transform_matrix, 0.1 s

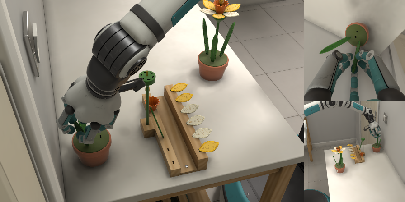R 825 132 151, 33 -30 -89, 58 81 -5, 22, tips 0 -19 147, 19 -6 146, 11 15 146, -11 15 147, -19 -6 147. Base. Camera 822 677 704, -20 -71 -68, -96 27 0
matrix: -0.741 0.583 0.334 0.825 0.504 0.811 -0.297 0.132 -0.444 -0.051 -0.895 0.151; gripper: 0.022; thumb: 0.000 -0.019 0.147; index: 0.019 -0.006 0.146; middle: 0.011 0.015 0.146; ring: -0.011 0.015 0.147; little: -0.019 -0.006 0.147
base: 0.000 0.000 0.000

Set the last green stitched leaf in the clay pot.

matrix: -0.741 0.583 0.334 0.824 0.504 0.811 -0.297 0.133 -0.444 -0.051 -0.895 0.154; index: 0.018 -0.006 0.146; middle: 0.011 0.015 0.147; little: -0.018 -0.006 0.147
